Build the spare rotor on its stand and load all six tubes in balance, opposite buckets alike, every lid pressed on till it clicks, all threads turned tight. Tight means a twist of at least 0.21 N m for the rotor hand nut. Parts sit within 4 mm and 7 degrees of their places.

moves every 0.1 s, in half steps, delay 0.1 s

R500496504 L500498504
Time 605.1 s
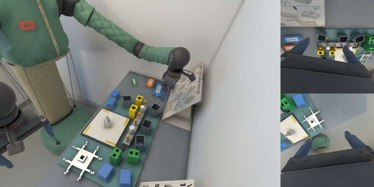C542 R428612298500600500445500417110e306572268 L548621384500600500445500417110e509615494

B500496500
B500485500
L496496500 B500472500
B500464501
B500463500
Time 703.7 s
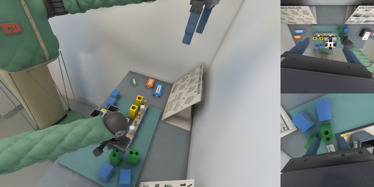C542 R489658319499600501410499543054e374582270 L542533353500600500445500417110e509519469

R498522500
R498512502
hold
hold
hold
hold
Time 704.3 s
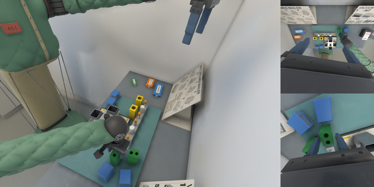C542 R489661319499600501410499543053e374584270 L542533353500600500444500417110e509519469

hold
R498498500500502498478
hold
R498498500498500500500
hold
hold
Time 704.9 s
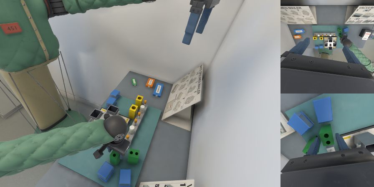C542 R489661319500600500410500544045e373584270 L542533353500600500445500417110e509519469

R498496502
hold
R498496502500500500493
R498488502500500500504
R498476504
R498452518500498500500
R496422542
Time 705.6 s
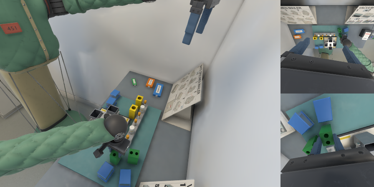C542 R489659319500600500410500544037e374582270 L542534353500600500445500417110e509519469

R496400574500494500500e537462511
R493396606500492500500
R494410624500490500500
R493436632500490500500
R492464620502492500500
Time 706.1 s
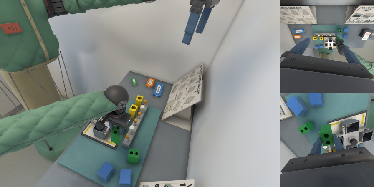C542 R488638339500600500408500539037e381574272 L542533353500600500445500417110e509519469

R494484596502494500500
R494498566500496500500
R495508536
R495510512500498500500
R496504502
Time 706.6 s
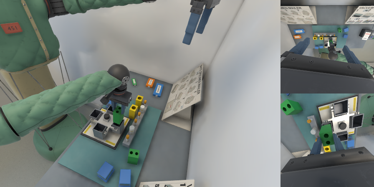C542 R487635361500600500406500534037e391574279 L542534353500600500444500417110e509519469

hold
hold
hold
R496506500
R496512500
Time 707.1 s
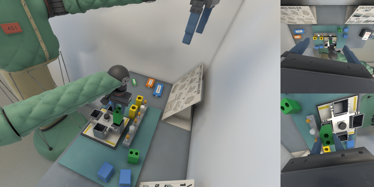C542 R487636361500600500406500534037e391575279 L542533353500600500445500417110e509519469

R496514500
R496510500
R496516500
R496526500
R498540500
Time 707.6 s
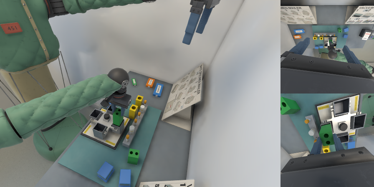C542 R486641361500600500406500534037e390577279 L542534353500600500445500417110e509519469

R498550500
R496556500
R496554500
R498544500
R498530500
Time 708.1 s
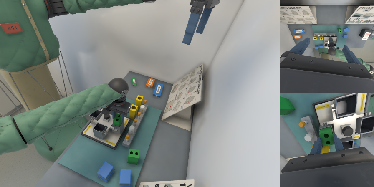C542 R486654361500600500406500534037e390584281 L542534353500600500445500417110e509519469

R496514500
hold
hold
hold
R498496500500500500500
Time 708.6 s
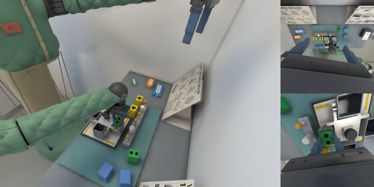C542 R486657361500600500406500534037e389585281 L542534353500600500445500417110e509519469

hold
hold
hold
R496498500500500500513
hold
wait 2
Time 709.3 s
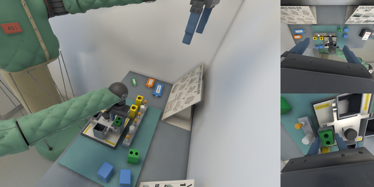C542 R486657361500600500406500534050e389585281 L542534353500600500445500417110e509519469

R498496500
R498486500
R498474500
R500468502
R501470508
R512480523
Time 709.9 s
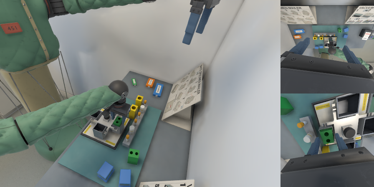C542 R487653361500600500406500534050e390583281 L542534353500600500445500417110e509519469

R525492540500502500500
R541498560
R552498573500502500500
R555496583500502500500
R555496583
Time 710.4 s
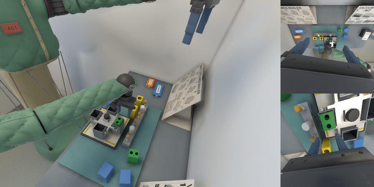C542 R496652374500600500406500535050e404584293 L542534353500600500445500417110e509519469

R546498572
R536500553500502498500
R521510532
R509518515
R500516504
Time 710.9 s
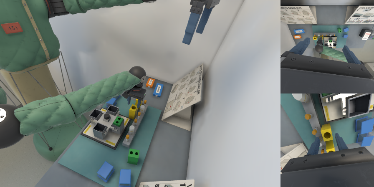C542 R506653388500600500407500536050e413585303 L542534353500600500444500417110e509518469

hold
R498498500500500500500
R498496500
hold
R498506500
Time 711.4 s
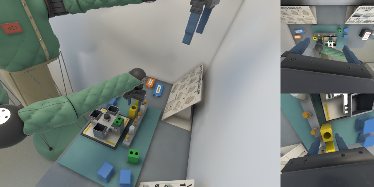C542 R506655389500600500407500536050e414586304 L542534353500600500445500417110e509519469

R498516500
R496524500
R498524500
R498516500
hold
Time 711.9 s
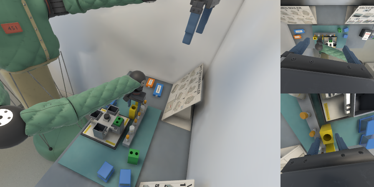C542 R507661389500600500407500536050e413589305 L542534353500600500445500417110e509519469

R496498500
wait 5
R496496500
hold
hold
hold
R498496500500500500481
hold
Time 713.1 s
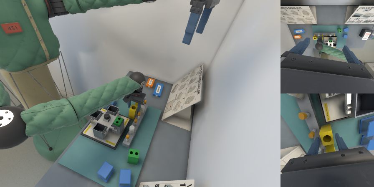C542 R506661389500600500407500536050e413589305 L542534353500600500445500417110e509519469

hold
hold
R496492500
R496480500500500500493
R496458498500496500504
R491428493500492500500
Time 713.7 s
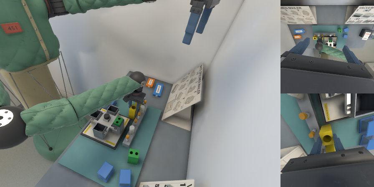C542 R506660389499600500407500536037e413589305 L542534353500600500445500417110e509519469

R479402482500482500500
R461386467500462500500
R444394449500444500500
R429418438500428500500
R421444431502420502500
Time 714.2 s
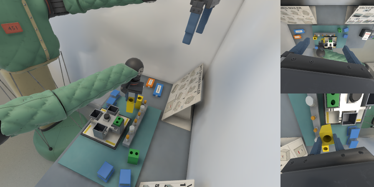C542 R500637383500600500401500511037e409575295 L542534353500600500444500417110e509518469

R418470427500416502500
R418490429500416502500
R418498429500416500500
R418498429500416500500
R421498431500420500500
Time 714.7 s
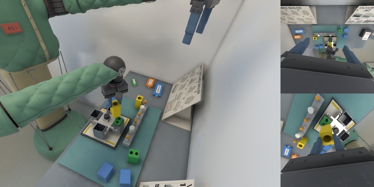C542 R478630363500600500423500437037e385567274 L542534353500600500445500417110e509519469

R427500436500426502500
R444508451500444502500
R462516469500462500500
R481524486500480500500
R492524495
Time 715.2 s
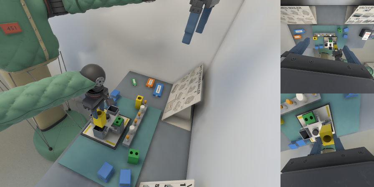C542 R464633350500600500464500407037e371567265 L542533353500600500445500417110e509519469

hold
hold
hold
R498496502
hold
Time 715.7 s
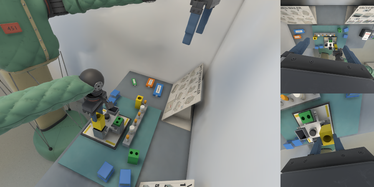C542 R464635350500600500465500406037e370568265 L542534353500600500444500417110e509519469

hold
R500498502
hold
hold
hold
R498504502
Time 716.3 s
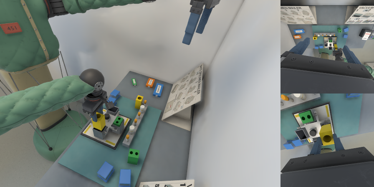C542 R464636350500600500465500406037e371568266 L542534353500600500445500417110e509519469

R496510504
R496512504
R498510502
R498518502
R498528502
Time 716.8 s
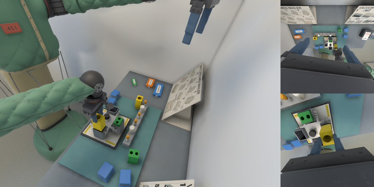C542 R464639350500600500465500406037e371570266 L542533353500600500445500417110e509519469

R496542502
R498550500
R498554500
R498550502
R496542502
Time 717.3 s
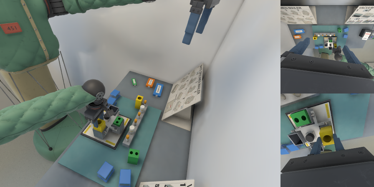C542 R464651350500600500465500406037e371577267 L542534353500600500445500417110e509519469

R498528500
R498514500
hold
hold
hold
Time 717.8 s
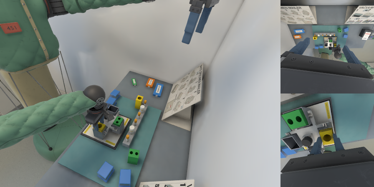C542 R463655350500600500465500406037e371579268 L542533353500600500445500417110e509519469

R500498500
hold
hold
hold
R498496502
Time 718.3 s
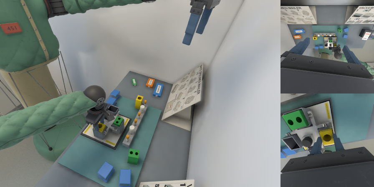C542 R464655350500600500465500406037e371579268 L542534353500600500445500417110e509519469

hold
hold
hold
R498496500500500500517
hold
hold
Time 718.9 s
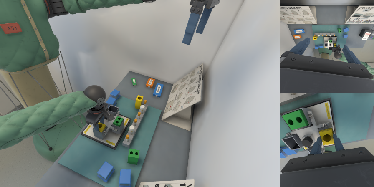C542 R464655350500600500465500406043e371579268 L542534353500600500445500417110e509519469

hold
R498498502
R500494500
R504488496500498500500
R519484486500496500500
R541484471500494500500
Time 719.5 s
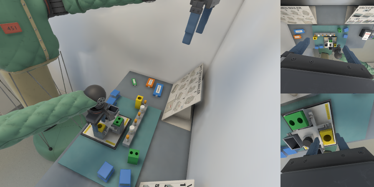C542 R465654349500600500465500406054e371578267 L542533353500600500445500417110e509519469

R566488455500490500500
R587494441500486500500
R600496434498486500500
R604496430498486498500
R602496430500486498500
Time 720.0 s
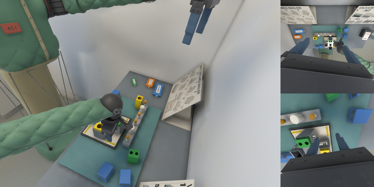C542 R485653336499600500475500403054e378576271 L542534353500600500445500417110e509519469

R600496430500486498500
R587498439500486498500
R570500452498488498500
R545510468
R523518484498496498500
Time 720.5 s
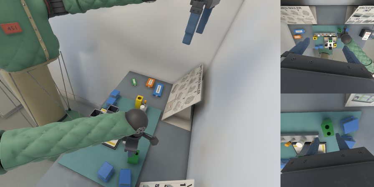C542 R508653321500600500486500401054e389575278 L542534353500600500444500417110e509519469

R507518493
hold
hold
hold
hold
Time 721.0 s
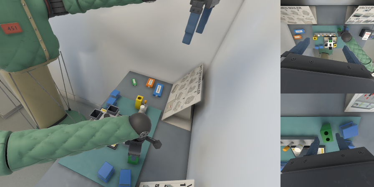C542 R510656319500600500487500401054e391576279 L542533353500600500445500417110e509519470

R496508502
R496518502
R496522502
R498518502
R498510502
hold
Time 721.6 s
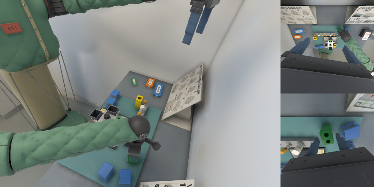C542 R510661320500600500487500401054e391578280 L542534353500600500445500417110e509519469

hold
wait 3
R496498498
R496496498
hold
hold
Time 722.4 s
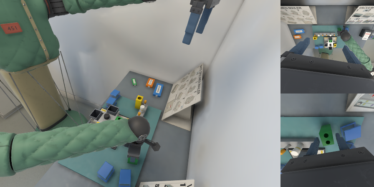C542 R509661319500600500487500401054e391579280 L542534353500600500445500417110e509519469

hold
R498498500500500500477
hold
hold
hold
R496494502
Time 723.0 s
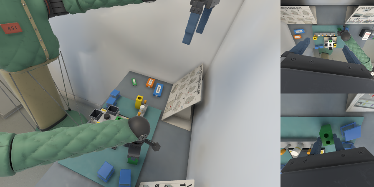C542 R510661319500600500487500401037e391579280 L542534353500600500445500417110e509519469

R494482503500504500500
R489466509500510500493
R472436526500524500504
R452410544500540500500
R433392561500558500500
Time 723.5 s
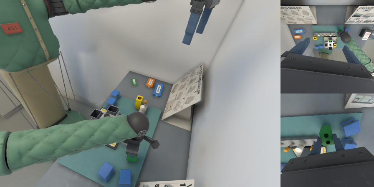C542 R506653323500600499476499403037e388574277 L542534353500600500444500417110e509519470

R419388576502572500500
R413408583502578500500
R411436585502580502500e485488489
R411462585502582502500e489500493
R411484585502582502500e488514495
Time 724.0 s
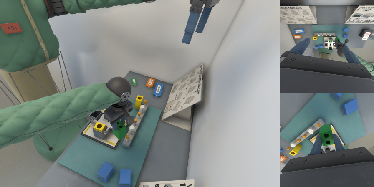C542 R488632340501600499427500432037e381567271 L542533353500600500445500417110e509519469

R411498583502580502500
R411498583500580500500
R413498583500580500500
R415498581500576500500
R428506568502564502500
